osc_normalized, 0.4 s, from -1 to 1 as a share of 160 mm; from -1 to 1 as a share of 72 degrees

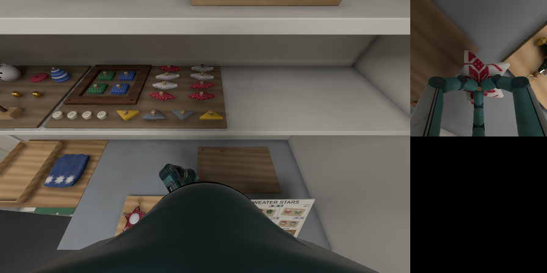R 332 95 90, 1 -2 -100, -25 97 -2, 7, tips 0 -11 135, 11 6 135, -10 6 135. Base. Camera 101 1 922, 56 0 -83, 1 -100 0

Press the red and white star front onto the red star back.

[-0.333, 0.647, -0.003, 0.004, -0.003, 0.235, 1.00, 0.000, 0.000, 0.000, 0.000, 0.000, 0.000, 0.000, 0.000, 0.000, 0.000, 0.000, 0.000]
